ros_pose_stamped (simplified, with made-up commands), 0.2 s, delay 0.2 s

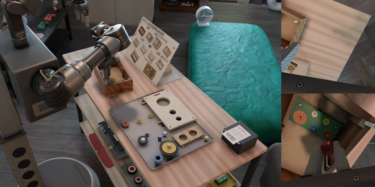R 478 75 895, 0 0 -100, -86 -51 0, 21. L 504 384 1103, 0 0 -100, 0 100 0, 110. Base. Camera -167 -1147 1892, 45 62 -64, 81 -58 1
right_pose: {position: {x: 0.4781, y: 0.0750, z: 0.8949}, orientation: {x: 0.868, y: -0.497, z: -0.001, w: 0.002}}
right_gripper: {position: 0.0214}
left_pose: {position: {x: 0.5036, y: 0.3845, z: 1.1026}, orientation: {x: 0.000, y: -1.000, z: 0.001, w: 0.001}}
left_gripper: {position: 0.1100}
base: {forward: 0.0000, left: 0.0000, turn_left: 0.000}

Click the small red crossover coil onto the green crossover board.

right_pose: {position: {x: 0.4785, y: 0.0738, z: 0.8925}, orientation: {x: 0.868, y: -0.497, z: 0.000, w: 0.001}}
right_gripper: {position: 0.0000}
left_pose: {position: {x: 0.5034, y: 0.3837, z: 1.1030}, orientation: {x: 0.000, y: -1.000, z: 0.000, w: 0.000}}
